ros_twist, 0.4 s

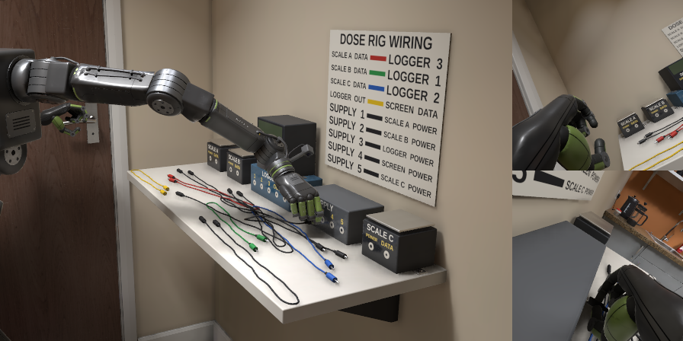R 120 -878 23, -4 -25 -97, -69 -69 21, 0, tips 18 35 106, 19 55 108, 7 45 63, -10 42 56, -22 41 51. L 408 -64 169, 40 -71 -59, -42 43 -80, 9, tips 18 -30 106, 17 -65 108, 6 -43 74, -10 -40 66, -22 -39 60. Base. Camera -1178 -1131 504, 93 28 -25, 29 -96 1

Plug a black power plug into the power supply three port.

right_twist: {linear: {x: 0.019, y: -0.016, z: -0.002}, angular: {x: 0.00, y: 0.00, z: 0.00}}
right_gripper: {position: 0.000}
right_thumb: {thumb_x: 0.000, thumb_y: 0.000, thumb_z: 0.000}
right_index: {index_x: 0.000, index_y: 0.000, index_z: 0.000}
right_middle: {middle_x: 0.000, middle_y: 0.000, middle_z: 0.000}
right_ring: {ring_x: 0.000, ring_y: 0.000, ring_z: 0.000}
right_little: {little_x: 0.000, little_y: 0.000, little_z: 0.000}
left_twist: {linear: {x: 0.000, y: 0.001, z: 0.000}, angular: {x: 0.00, y: 0.00, z: 0.00}}
left_gripper: {position: 0.009}
left_thumb: {thumb_x: 0.000, thumb_y: 0.000, thumb_z: 0.000}
left_index: {index_x: 0.000, index_y: 0.000, index_z: 0.000}
left_middle: {middle_x: 0.000, middle_y: 0.000, middle_z: 0.000}
left_ring: {ring_x: 0.000, ring_y: 0.000, ring_z: 0.000}
left_little: {little_x: 0.000, little_y: 0.000, little_z: 0.000}
cmd_vel: {linear: {x: 0.000, y: 0.000}, angular: {z: 0.000}}
